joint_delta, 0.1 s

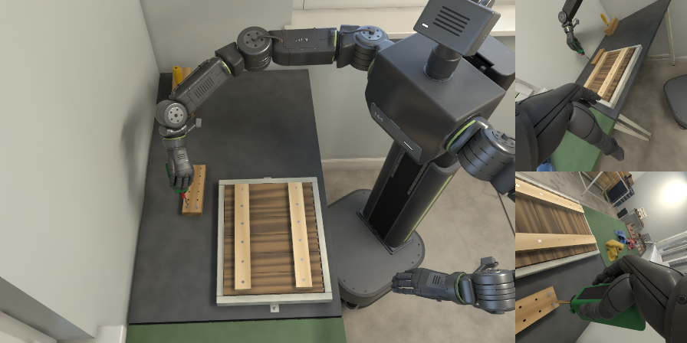R joints 91 37 -103 53 133 -59 -86, 657 -235 981, 23 -4 -97, 11 99 -1, 35, tips 20 4 104, 20 51 108, 2 51 108, -12 48 103, -27 45 93. L joints 117 109 -113 128 109 -68 -42, 332 342 1018, 0 0 -100, -50 87 0, 81, tips 13 10 103, 18 -89 104, 3 -90 105, -11 -90 102, -24 -88 86. Torso joints 746. Base. Camera 808 406 1993, -28 -46 -84, -85 53 0

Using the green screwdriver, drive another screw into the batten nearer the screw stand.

R504512493532483529512485t495517498i498489496m501495498r502490496l504499499 L500501500500500500500500 B500500500
